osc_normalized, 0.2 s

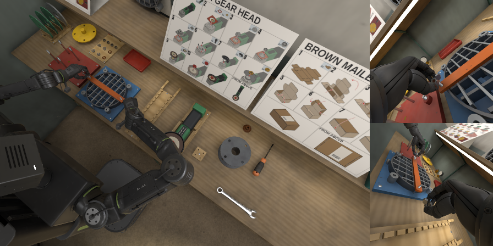R 464 38 105, 15 21 -97, 52 82 26, 10, tips 13 27 104, 20 48 105, 5 51 105, -8 35 48, -18 34 44. L 477 365 92, 34 0 -94, -94 0 -34, 11, tips 12 -27 105, 20 -50 106, 6 -50 105, -9 -36 47, -18 -35 43. Base. Camera 273 -409 1013, 29 18 -94, 57 -82 2

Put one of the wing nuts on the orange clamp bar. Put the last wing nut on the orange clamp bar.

[0.037, 0.251, -0.037, 0.040, -0.019, -0.091, 1.00, 0.000, 0.000, 0.000, 0.000, 0.000, 0.000, 0.000, 0.000, 0.000, 0.000, 0.000, 0.000, 0.000, 0.000, 0.000, 0.000, 0.000, 0.000, 0.000, 0.000, 0.000, 1.00, 0.000, 0.000, 0.000, 0.000, 0.000, 0.000, 0.000, 0.000, 0.000, 0.000, 0.000, 0.000, 0.000, 0.000, 0.000, 0.000, 0.000, 0.000]
